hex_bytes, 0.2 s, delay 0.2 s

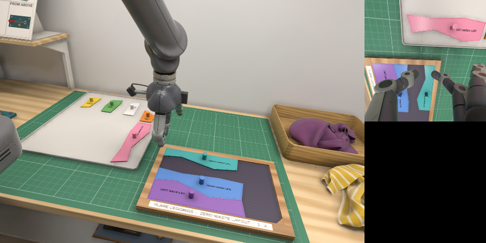R -28 387 573, 1 100 5, 16 -5 99, 29, tips 0 -27 175, 30 116 164, 0 25 178, -30 124 157. Camera 485, 4 50 86, 100 -8 0

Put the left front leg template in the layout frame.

A5D8D581A8027D5AADCF680080080080081A7EA800800800800800800
